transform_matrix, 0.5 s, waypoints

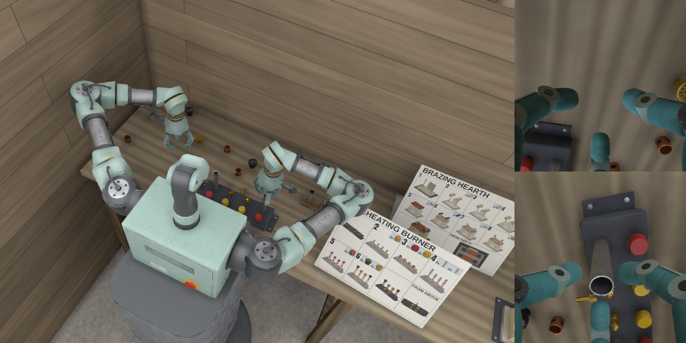R 388 -108 993, 0 0 -100, -76 65 0, 36, tips 0 -27 147, 22 13 147, -23 13 147. L 445 299 990, 0 0 -100, 77 64 0, 44, tips 0 30 146, 26 -15 146, -26 -15 147. Base. Camera -393 -288 2232, 56 17 -81, 41 -90 10
right matrix: -0.647 -0.763 0.004 0.388 -0.763 0.647 0.002 -0.108 -0.004 -0.001 -1.000 0.993; gripper: 0.036; thumb: 0.000 -0.027 0.147; index: 0.022 0.013 0.147; middle: -0.023 0.013 0.147
left matrix: -0.639 0.769 0.002 0.445 0.769 0.639 -0.003 0.299 -0.004 -0.001 -1.000 0.990; gripper: 0.044; thumb: 0.000 0.030 0.146; index: 0.026 -0.015 0.146; middle: -0.026 -0.015 0.147
base: 0.000 0.000 0.000

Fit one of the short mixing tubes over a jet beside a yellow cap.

right matrix: -0.648 -0.762 0.002 0.447 -0.762 0.648 0.003 -0.168 -0.004 0.000 -1.000 1.007; gripper: 0.037; index: 0.023 0.013 0.147; middle: -0.023 0.014 0.147
left index: 0.026 -0.014 0.146; middle: -0.025 -0.015 0.147
